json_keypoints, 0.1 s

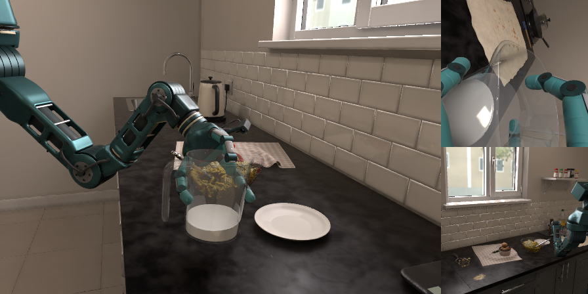R 89 -631 162, -60 -71 -35, -74 34 59, 97, tips 0 -74 152, 22 13 149, -62 36 152. Camera -404 -868 385, 86 43 -28, 46 -89 3
{"arm": {"points": [161.9, -545.2, 204.7, 132.6, -650.5, 127.9, 46.1, -611.2, 196.4], "thumb": [0.0, -73.8, 152.2], "index": [22.1, 12.7, 149.4], "middle": [-61.8, 35.7, 152.2]}}

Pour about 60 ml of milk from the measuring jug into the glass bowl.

{"arm": {"points": [172.9, -536.4, 206.5, 153.6, -643.5, 134.7, 76.5, -623.8, 198.3], "thumb": [0.0, -46.4, 154.7], "index": [21.5, 13.0, 148.8], "middle": [-21.8, 15.7, 150.2]}}
